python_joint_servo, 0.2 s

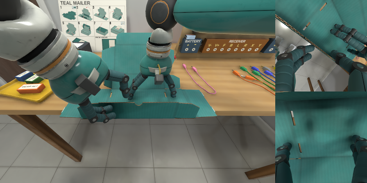R joints 68 30 -66 86 65 -87 -24, 455 -51 15, 1 0 -100, -1 100 0, 126, tips 0 -78 144, 12 77 145, -12 77 145. L joints 44 43 -51 129 -136 82 31, 365 53 70, 29 -34 -89, 61 -65 45, 40, tips 0 31 145, 12 -23 145, -12 -30 147. Torso joints 484. Base. Head 0 42. Camera 191 0 266, 74 0 -67, 0 -100 0
right.servo_j([1.183, 0.521, -1.154, 1.507, 1.142, -1.511, -0.414])
right.gripper.move(0.126)
right.move_thumb(0.000, -0.078, 0.144)
right.move_index(0.012, 0.077, 0.145)
right.move_middle(-0.012, 0.077, 0.145)
left.servo_j([0.762, 0.744, -0.885, 2.249, -2.368, 1.436, 0.538])
left.gripper.move(0.040)
left.move_thumb(0.000, 0.031, 0.145)
left.move_index(0.012, -0.023, 0.145)
left.move_middle(-0.012, -0.030, 0.147)
torso.move(0.484)
base.move(0.000, 0.000, 0.000)
head.move(0.000, 0.734)

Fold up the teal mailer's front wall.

right.servo_j([1.172, 0.523, -1.161, 1.506, 1.137, -1.496, -0.431])
right.gripper.move(0.123)
right.move_thumb(0.000, -0.072, 0.147)
right.move_index(0.012, 0.073, 0.147)
right.move_middle(-0.012, 0.073, 0.147)
left.servo_j([0.684, 0.783, -0.820, 2.282, -2.319, 1.407, 0.615])
left.gripper.move(0.042)
left.move_index(0.012, -0.027, 0.146)
left.move_middle(-0.012, -0.029, 0.147)
torso.move(0.483)
